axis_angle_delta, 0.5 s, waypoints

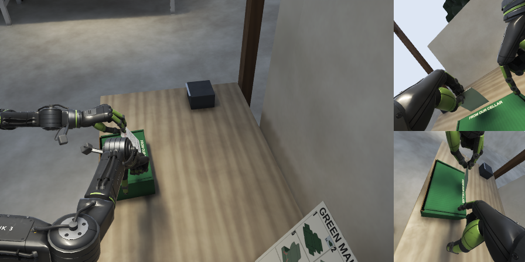R 536 -161 139, -12 -9 -99, 77 62 -15, 56, tips 15 0 124, 27 102 125, 6 40 64, -10 38 59, -21 38 55. L 605 -2 204, 59 -26 -76, -70 30 -65, 0, tips 15 -40 123, 23 -51 124, 6 -51 124, -10 -43 56, -22 -42 51. Base. Camera 233 -843 989, 48 57 -67, 77 -64 1

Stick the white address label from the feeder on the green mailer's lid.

right position: 2.1 -0.1 -0.4; rotation: -0.42 0.21 -0.88 3.3; gripper: 5.6; thumb: -0.1 -0.1 0.0; index: 0.0 0.0 0.0; middle: 0.0 -0.1 0.0; ring: 0.0 0.0 0.0; little: 0.1 0.0 0.1
left position: 0.0 0.0 0.0; thumb: 0.0 -0.8 -0.3; index: -0.1 0.5 -0.2; middle: -0.1 0.3 -0.2; ring: 0.0 0.1 0.0; little: 0.1 0.1 0.1
base: 0.0 0.0 0.0
